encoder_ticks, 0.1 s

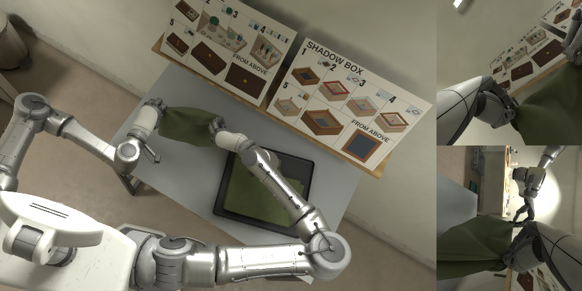R joints 35 89 -50 126 138 -10 -120, 576 -274 1118, 80 25 -55, -19 97 16, 0, tips 18 49 132, 18 62 136, 5 57 134, -11 54 131. L joints 62 26 -91 119 -19 -98 100, 578 -60 1119, 64 -9 -76, -76 10 -65, 0, tips 18 -49 132, 25 -62 136, 6 -60 135, -11 -55 131. Torso joints 871. Base. Camera 59 -283 2322, 34 0 -94, 22 -97 8
2446,3057,1484,3483,3614,1932,688,0,18,49,132,18,62,136,5,57,134,-11,54,131,2749,2342,1014,3398,1834,928,3186,0,18,-49,132,25,-62,136,6,-60,135,-11,-55,131,871,0,0,2048

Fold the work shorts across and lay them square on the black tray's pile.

2439,3056,1491,3482,3617,1929,684,0,21,74,119,21,40,128,6,51,131,-11,55,131,2749,2340,1014,3397,1834,927,3185,0,21,-74,119,22,-42,127,6,-52,131,-11,-55,131,871,-14,-44,2048
